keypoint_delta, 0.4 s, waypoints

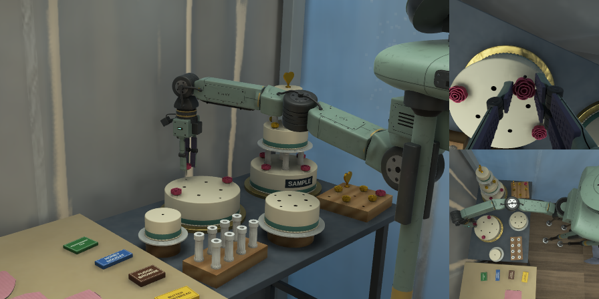R -106 583 1735, 0 100 0, 40 0 92, 31. Base. Camera 727, 1 30 96, 100 -2 0

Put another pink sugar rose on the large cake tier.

R500508502500501504496501496 B500500500
